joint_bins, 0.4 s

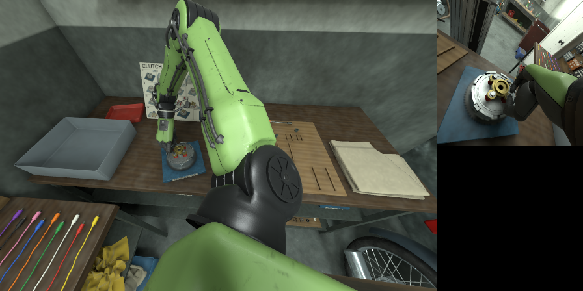R joints -57 135 87 57 39, 425 -346 93, 1 -1 -100, -29 96 -1, 5, tips 18 33 106, 18 61 108, 6 44 74, -10 40 66. Torso joints 711. Base. Head -66 52. Camera 81 -69 609, 25 -56 -79, -91 -41 0

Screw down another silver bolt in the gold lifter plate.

117 140 116 149 102 13 128 128 128 128 128 128 128 128 128 128 128 128 129 128 128 128 128 128
